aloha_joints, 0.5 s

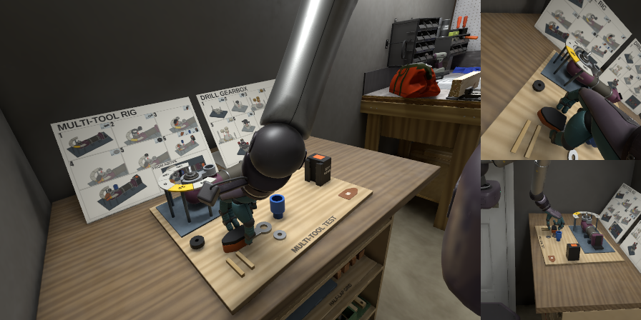R joints 13 69 37 120 35 -52 -46, 457 144 42, 0 0 -100, 100 5 0, 42, tips 15 18 124, 23 76 125, 7 75 125, -10 40 66, -21 39 60. Torso joints 855. Base. Camera 106 313 373, 81 -44 -40, -52 -85 -12
[0.224, 1.197, 0.650, 2.101, 0.606, -0.907, -0.797, 0.44, 0.015, 0.018, 0.124, 0.023, 0.076, 0.125, 0.007, 0.075, 0.125, -0.010, 0.040, 0.066, -0.021, 0.039, 0.060, 0.855, 0.000, 0.000, 0.000]

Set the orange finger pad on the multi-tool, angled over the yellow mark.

[0.219, 1.218, 0.640, 2.090, 0.587, -0.914, -0.788, 0.30, 0.015, 0.025, 0.124, 0.023, 0.068, 0.125, 0.007, 0.067, 0.125, -0.010, 0.040, 0.066, -0.021, 0.040, 0.059, 0.855, 0.000, 0.000, 0.000]
